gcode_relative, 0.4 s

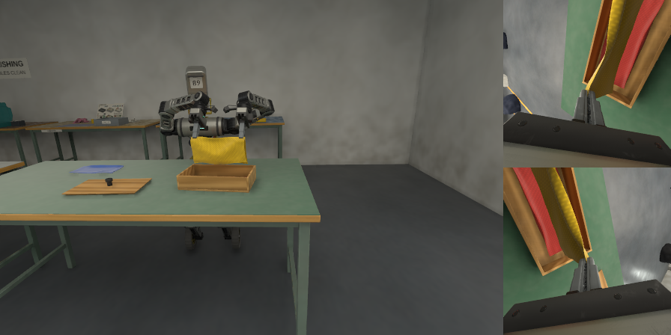R 583 91 1022, 60 -8 -79, 79 -11 61, 2. L 613 310 1022, 61 -8 -79, -78 10 -61, 2. Base. Camera 1834 407 1230, -96 -4 -28, -4 100 -3

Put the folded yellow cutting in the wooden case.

T1 G91 G1 X41.2 Y-7.7 Z-22.0 A-1.6 B-11.3 C0.1 S0.5
T2 G91 G1 X43.2 Y-5.0 Z-22.4 A-1.3 B-11.1 C-0.2 S0.0
